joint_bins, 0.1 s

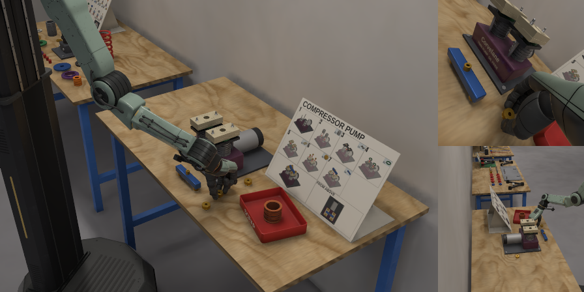R joints 11 21 54 38 -77 -99, 577 29 22, 0 0 -100, 21 98 0, 22, tips 19 36 149, 31 77 150, 8 77 150, -14 49 80. Torso joints 829. Base. Camera 1029 -1315 1103, -27 80 -54, 95 31 -1

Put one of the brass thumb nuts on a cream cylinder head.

128 128 129 128 128 128 9 128 133 126 128 126 127 128 126 127 128 128 127 128 128 128 128
